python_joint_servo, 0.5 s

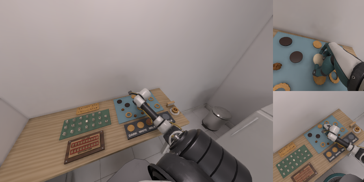R joints 9 30 96 14 -68 49, 506 -431 40, 15 19 -97, 77 -64 0, 27, tips 16 18 107, 17 76 108, 6 44 64, -10 41 58, -22 41 52. Torso joints 399. Base. Camera 63 -60 661, 58 -49 -65, -64 -77 1
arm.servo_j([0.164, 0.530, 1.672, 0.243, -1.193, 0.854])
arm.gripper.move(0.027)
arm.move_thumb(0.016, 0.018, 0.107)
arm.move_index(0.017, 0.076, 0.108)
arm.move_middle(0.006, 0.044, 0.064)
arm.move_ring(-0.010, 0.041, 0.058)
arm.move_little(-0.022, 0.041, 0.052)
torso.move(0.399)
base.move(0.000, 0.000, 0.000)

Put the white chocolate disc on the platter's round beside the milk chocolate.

arm.servo_j([-0.180, 0.569, 2.090, 0.157, -1.280, 1.068])
arm.gripper.move(0.012)
arm.move_thumb(0.017, 0.022, 0.106)
arm.move_index(0.017, 0.071, 0.107)
arm.move_little(-0.021, 0.041, 0.052)
